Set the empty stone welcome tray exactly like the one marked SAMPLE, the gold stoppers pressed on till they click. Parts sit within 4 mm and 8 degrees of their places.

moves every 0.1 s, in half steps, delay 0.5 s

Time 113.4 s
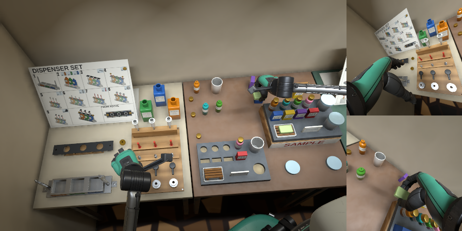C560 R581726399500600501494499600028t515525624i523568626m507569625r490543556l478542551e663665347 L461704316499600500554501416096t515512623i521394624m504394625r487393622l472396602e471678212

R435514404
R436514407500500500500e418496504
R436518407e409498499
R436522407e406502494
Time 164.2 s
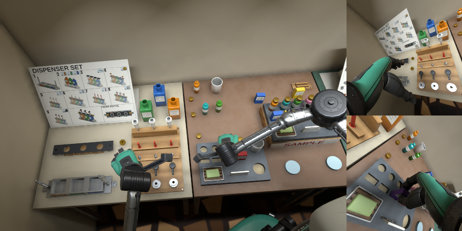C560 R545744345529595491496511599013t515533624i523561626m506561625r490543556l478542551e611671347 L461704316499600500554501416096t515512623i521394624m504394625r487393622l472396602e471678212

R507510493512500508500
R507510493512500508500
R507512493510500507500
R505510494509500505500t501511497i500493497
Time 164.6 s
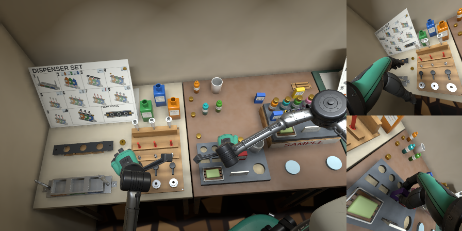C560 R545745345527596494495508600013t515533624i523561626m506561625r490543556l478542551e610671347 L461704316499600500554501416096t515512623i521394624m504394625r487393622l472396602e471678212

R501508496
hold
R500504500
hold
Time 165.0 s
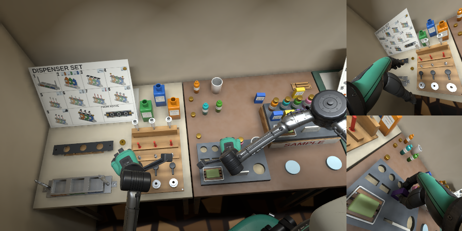C560 R546747344522597502495499600013t515533624i523561626m506561625r490543556l478542551e611672348 L461704316499600500554501416096t515512623i521394624m504394625r487393622l472396602e471678212

hold
Rt500506498i499497499m500498499
Rt501500500i500500501m500499500
Rt500499500i500501500m500501500
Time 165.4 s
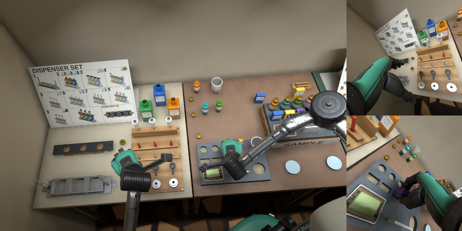C560 R546748343520598505495495600013t515532624i524560625m507561625r490543556l478542551e611673347 L461704316499600500554501416096t515512623i521394624m504394625r487393622l472396602e471678212

Rt500498500i500501500m500502500
Rt500498500i500502499m500503500
Rt500498500i500503500m500503500
Rt500493500i500508500m500507500r500498503l500499501
Rr500497504l501498505
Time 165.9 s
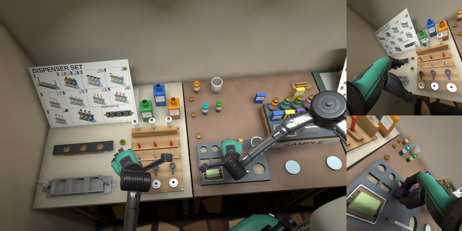C560 R546748343520598505495496600014t515532624i524561625m507562625r490543556l478542551e611673347 L461704316499600500554501416096t515512623i521394624m504394625r487393622l472396602e471678212

Rr500498507l500499504
Rl500499503
Ri499501500r500499503l500500502
Rr500500502
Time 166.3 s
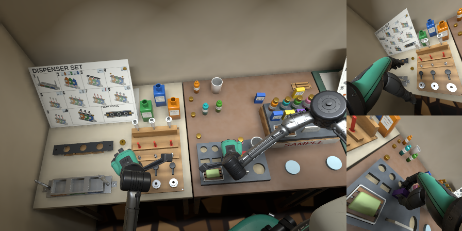C560 R546748343520598505495496600020t515529624i524564625m507565625r490543556l478542551e611673347 L461704316499600500554501416096t515512623i521394624m504394625r487393622l472396602e471678212

R500496500r500500502l501500502
R500486500r500500502
R501468501r500500502l500500502e509474502
R504448504e513462504
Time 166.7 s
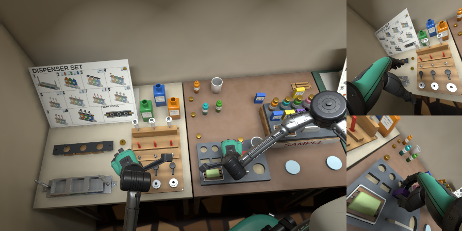C560 R546748343520598505495496600032t515523624i524570625m507571625r490540563l478540556e611673347 L461704316499600500554501416096t515512623i521394624m504394625r487393622l472396602e471678212

R515428513
R533420527500500503500
R551420545
R567432557499500504500l501499501e597456512
R576444565499500504500
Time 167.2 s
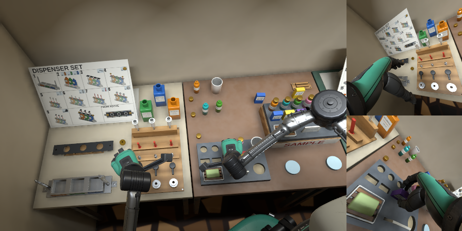C560 R546745343520598505495496600033t515523624i523571625m507571625r490540566l479540558e611671348 L460704316499600500554501416096t515512623i521394624m504394625r487393622l472396602e471678212

R580456569499500504500
R582466571499500504500
R583472572499500504500
R585476573499502504500e613498475
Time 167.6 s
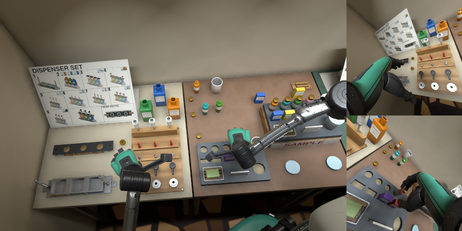C560 R552729348518598506495495600033t515523624i523571625m507571625r490540566l478540559e622663350 L460704316499600500554501416096t515512623i521394624m504394625r487393622l472396602e471678212

R588482576499502504500
R588488576499500504500
R588494576499500504500
R588496576500500506500
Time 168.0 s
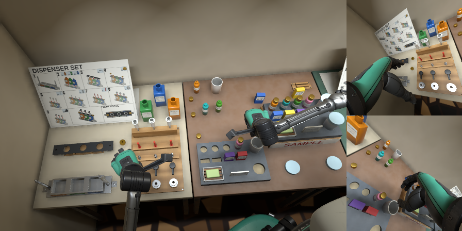C560 R568719362515599505495496600033t515523624i523571625m507571625r490540566l479539560e645659351 L461704316499600500554501416096t515512623i521394624m504394625r487393622l472396602e471678212

R588500576500500506500
R588506576500500506500
R586510575499500504500
R586518575497502506500
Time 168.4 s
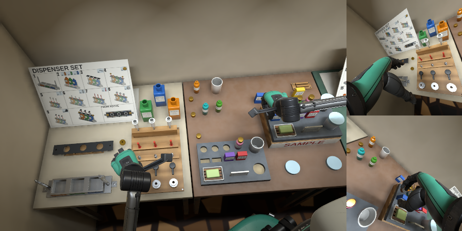C560 R585715376511599503496497600033t515523624i523571625m507571625r490540566l479539560e666661345 L461704316499600500554501416096t515512623i521394624m504394625r487393622l472396602e471678212

R586522575499502507500
R585530573500500506500
R583536572500500506500
R577550567500500506500
